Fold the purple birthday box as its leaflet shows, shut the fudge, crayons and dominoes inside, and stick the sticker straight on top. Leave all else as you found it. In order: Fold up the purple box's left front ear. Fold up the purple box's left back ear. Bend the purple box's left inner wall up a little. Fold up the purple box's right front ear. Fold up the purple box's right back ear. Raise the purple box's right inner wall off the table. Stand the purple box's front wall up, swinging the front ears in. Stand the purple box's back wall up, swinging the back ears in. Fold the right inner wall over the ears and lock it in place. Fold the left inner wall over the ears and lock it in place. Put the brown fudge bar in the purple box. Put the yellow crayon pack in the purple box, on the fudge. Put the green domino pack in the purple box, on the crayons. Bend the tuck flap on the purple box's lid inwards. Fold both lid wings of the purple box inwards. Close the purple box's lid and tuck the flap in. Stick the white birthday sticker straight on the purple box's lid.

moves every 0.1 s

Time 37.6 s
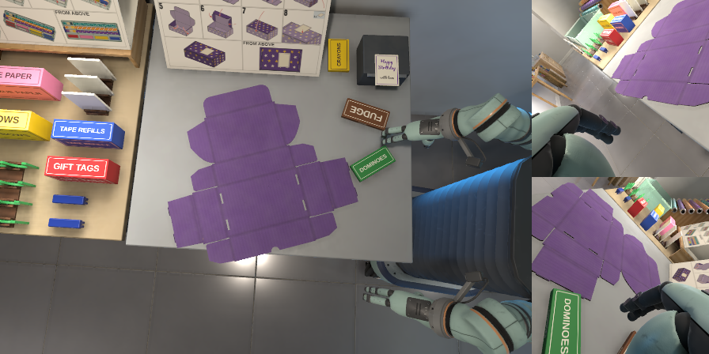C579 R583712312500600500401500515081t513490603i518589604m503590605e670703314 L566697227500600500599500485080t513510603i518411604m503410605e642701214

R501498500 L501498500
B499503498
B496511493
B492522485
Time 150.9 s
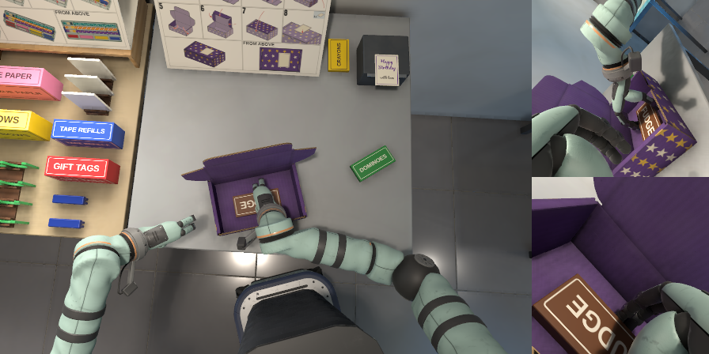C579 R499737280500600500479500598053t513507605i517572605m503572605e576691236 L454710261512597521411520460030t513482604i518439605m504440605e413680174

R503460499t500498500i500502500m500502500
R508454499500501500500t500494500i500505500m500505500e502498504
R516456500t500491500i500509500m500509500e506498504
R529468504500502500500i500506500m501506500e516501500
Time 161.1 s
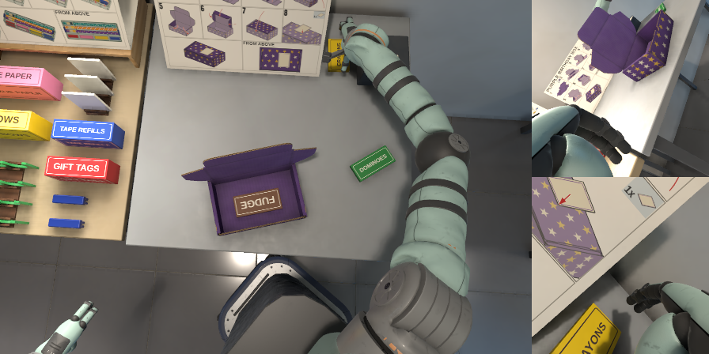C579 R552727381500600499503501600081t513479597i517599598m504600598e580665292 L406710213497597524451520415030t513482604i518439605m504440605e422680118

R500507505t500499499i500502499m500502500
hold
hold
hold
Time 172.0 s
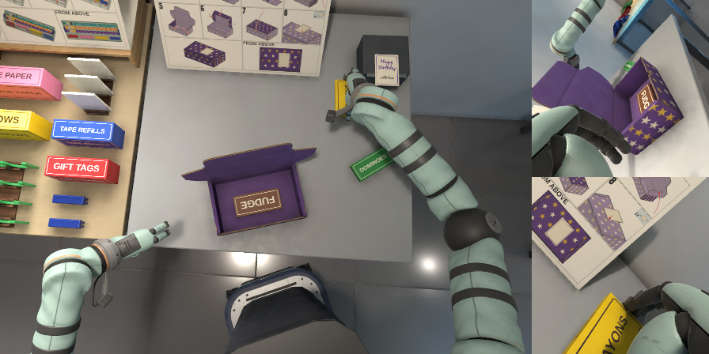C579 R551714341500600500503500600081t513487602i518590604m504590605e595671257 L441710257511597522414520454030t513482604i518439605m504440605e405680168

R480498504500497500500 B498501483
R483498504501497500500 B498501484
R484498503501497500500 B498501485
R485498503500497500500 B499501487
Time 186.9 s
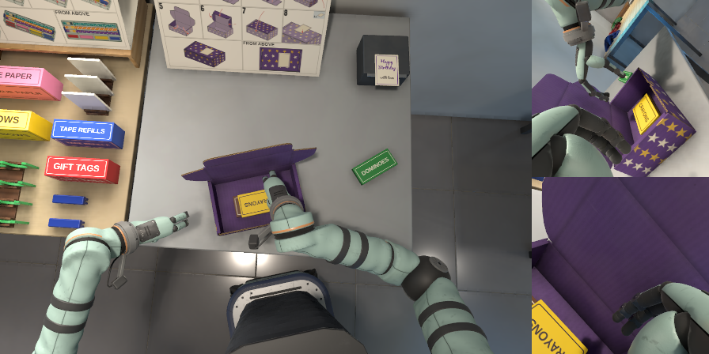C579 R508712281500600500475500597057t512504605i519575606m503571606e583689235 L450710263513597521409520464030t513482604i518439605m504440605e405680178

R546499507500496500500m501508499e544493497
R546500507499495500500t501499500
R546498507499495500500
R546499507500496499500
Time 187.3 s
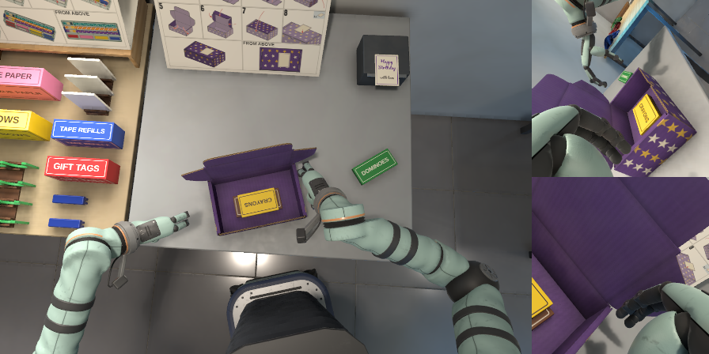C579 R528712284499600499468500595066t513500605i518579605m504579605e603685233 L451710263513597521409520464030t513482604i518439605m504440605e405680178

R545500508500496499500
R544501511500495500500
R543503515500495500500
R542506517500494500500
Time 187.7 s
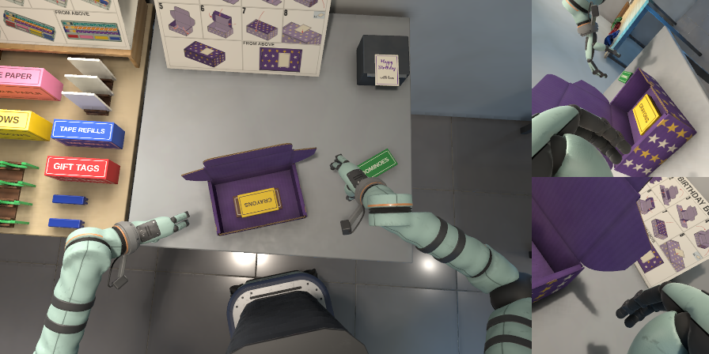C579 R548713290500600500461500592066t513500605i518579605m504579605e619677228 L451710263513597521409520464030t513482604i518439605m504440605e405680178

R540507519500494500500
R540506521500495500500
R538509520500495500500
R535513519500495500500
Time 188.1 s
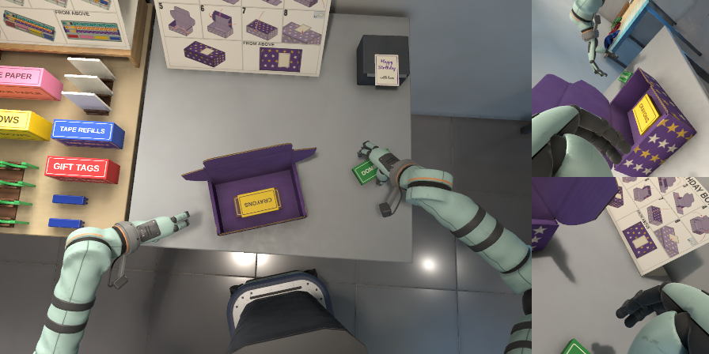C579 R566717299500600499453501588066t513500605i518579605m504579605e628670226 L451710263513597521409520464030t513482604i518439605m504440605e405680178

R526519514500496500500
R513527506
R503524501
R500510499
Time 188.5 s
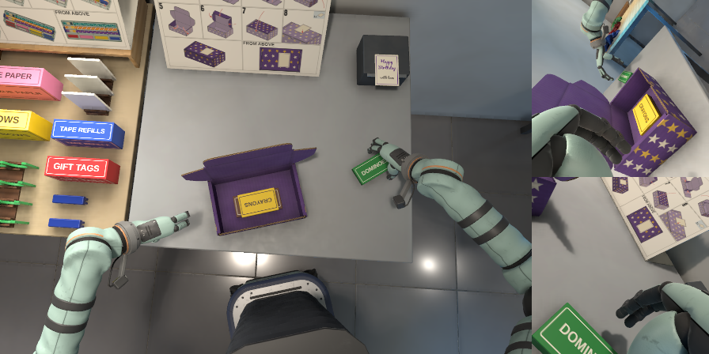C579 R573728303500600499450501586066t513500605i518579605m504579605e628672225 L451710263513597521409520464030t513482604i518439605m504440605e405680178

hold
hold
R500499499
R500501499
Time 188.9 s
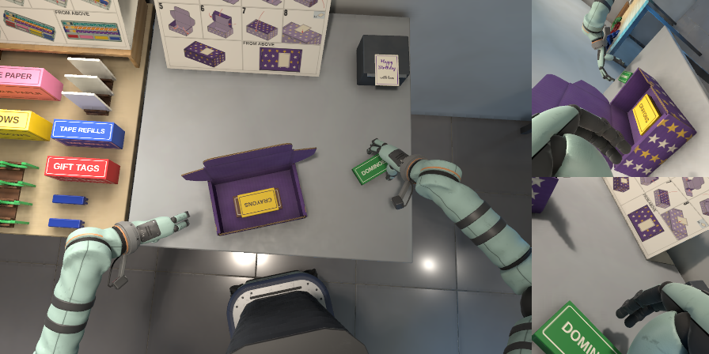C579 R573729303500600499450501586066t513500605i518579605m504579605e627672225 L451710263513597521409520464030t513482604i518439605m504440605e405680178

R499510500501500500500
R499519500
R499520499
R500515499501500500500
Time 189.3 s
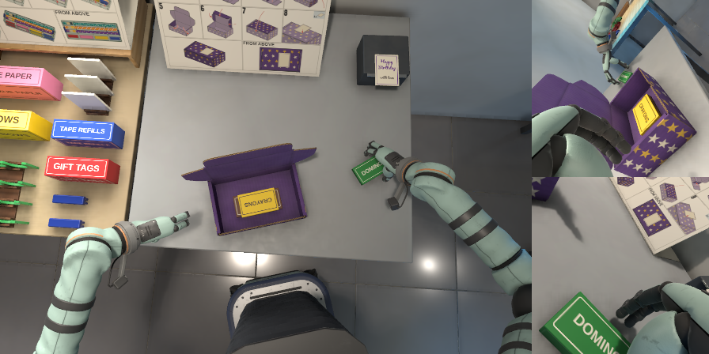C579 R573736303500600500450500586066t513500605i518579605m504579605e625675224 L451710263513597521409520464030t513482604i518439605m504440605e405680178

R500507499
R500501499
hold
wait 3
R499498499
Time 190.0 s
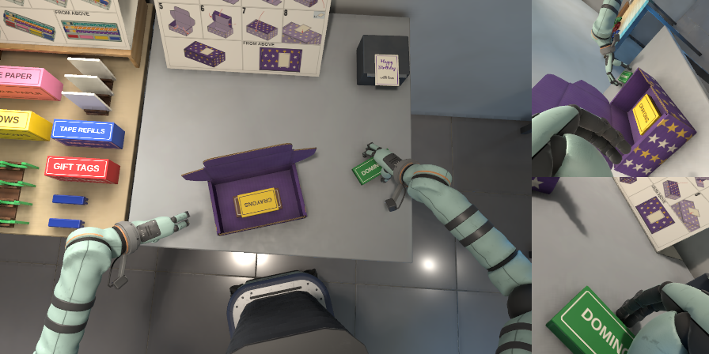C579 R573738303500600500450500586066t513500605i518579605m504579605e624676224 L451710263513597521409520464030t513482604i518439605m504440605e405680178

hold
hold
hold
Rt500504500i500495500m500495500
hold
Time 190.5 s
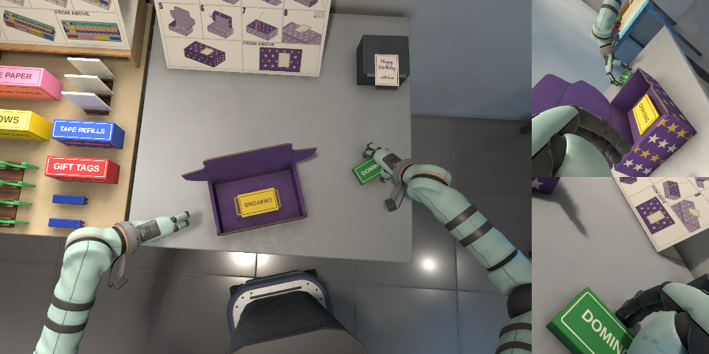C579 R572738303500600500450500586062t513502605i518576605m504576605e624676224 L451710263513597521409520464030t513482604i518439605m504440605e405680178

Ri500495500m500495500
Rt500504500i500495500m500495500
Ri500495500m500495500
Rt500504500i500495500m500495500
